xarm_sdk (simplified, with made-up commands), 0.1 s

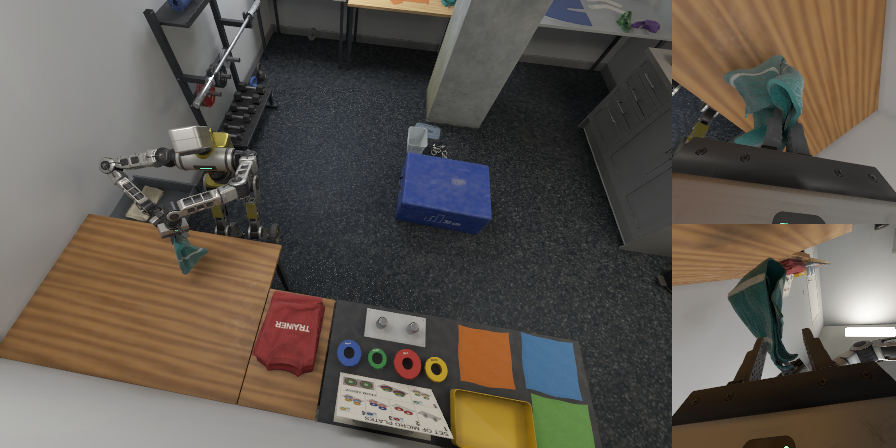R 395 -145 1002, 57 82 -4, -82 57 0, 50. L 535 -39 1141, 22 -31 -93, 56 -74 38, 7. Base. Camera 1093 687 2361, -49 1 -87, -3 100 2
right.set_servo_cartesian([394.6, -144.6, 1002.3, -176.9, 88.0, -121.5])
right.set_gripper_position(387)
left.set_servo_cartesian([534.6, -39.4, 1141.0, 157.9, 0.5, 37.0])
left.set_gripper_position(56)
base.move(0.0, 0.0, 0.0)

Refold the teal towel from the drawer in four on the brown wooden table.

right.set_servo_cartesian([398.9, -138.5, 1001.4, -181.4, 87.5, -126.3])
right.set_gripper_position(364)
left.set_servo_cartesian([534.5, -39.4, 1141.2, 157.9, 0.4, 36.8])
left.set_gripper_position(40)
base.move(-0.2, 0.0, 0.0)
